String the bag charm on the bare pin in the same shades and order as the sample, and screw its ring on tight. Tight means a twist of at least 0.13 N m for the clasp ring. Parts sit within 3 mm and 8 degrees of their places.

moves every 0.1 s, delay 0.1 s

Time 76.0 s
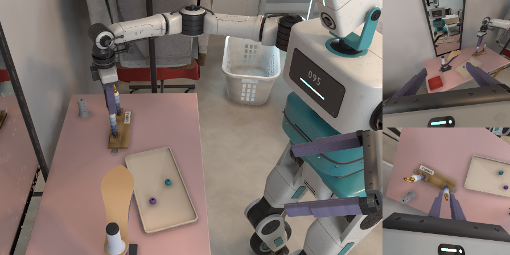C541 R436711513500600500537500407014e501650552 L548636375416548524524495597128e644668350

hold
hold
R500500500500507500500
R500500500500519500500
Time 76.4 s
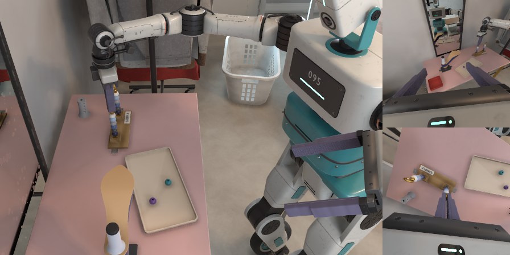C541 R436711513500600500536500407005e501650552 L548636375416548524524495597128e644668350

R500500500500533500500
R500500500500546500500
R500500500500552500500
R500500500500554500500
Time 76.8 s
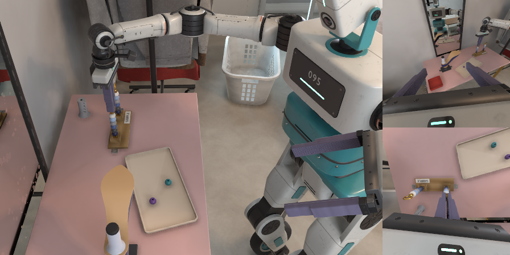C541 R436711513499600500481500402005e501650551 L548636375416548524524495597128e644668350

R500500500500555500500
R500500500500555500500
R500500500500555500500
R500500500500555500500
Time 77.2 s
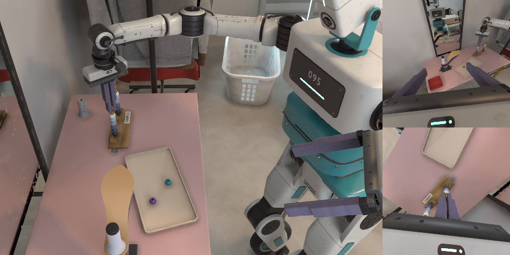C541 R436711513500600500415500448005e501650551 L548636375416548524524495597128e644668350

R500500500500554500500
R501500500500554500500e500497501
R501500500500555500500
R500500500500555500500
